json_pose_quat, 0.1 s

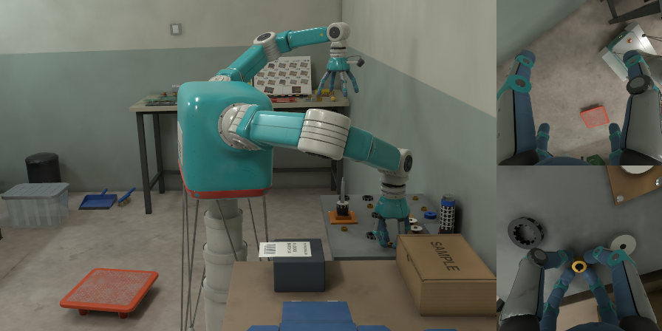R 369 -440 12, 0 0 -100, 13 -99 0, 22, tips 0 -19 122, 18 0 121, 0 16 122, -17 0 122. L 489 275 295, 0 0 -100, 0 -100 0, 126, tips 0 73 123, 73 0 123, 0 -73 123, -73 0 123. Base. Camera -206 -1588 583, 18 95 -28, 98 -19 -4
{"right": {"position": [0.369, -0.440, 0.012], "rotation": [0.002, 0.998, 0.066, -0.001], "gripper": 0.022, "thumb": [0.000, -0.019, 0.122], "index": [0.018, 0.000, 0.121], "middle": [0.000, 0.016, 0.122], "ring": [-0.017, 0.000, 0.122]}, "left": {"position": [0.489, 0.275, 0.295], "rotation": [0.001, 1.000, 0.001, 0.000], "gripper": 0.126, "thumb": [0.000, 0.073, 0.123], "index": [0.073, 0.000, 0.123], "middle": [0.000, -0.073, 0.123], "ring": [-0.073, 0.000, 0.123]}, "base": [0.000, 0.000, 0.000]}

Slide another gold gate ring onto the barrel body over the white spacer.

{"right": {"gripper": 0.019, "thumb": [0.000, -0.017, 0.124], "index": [0.016, 0.000, 0.123], "middle": [0.000, 0.014, 0.124], "ring": [-0.015, 0.000, 0.123]}, "left": {"position": [0.489, 0.275, 0.296]}}
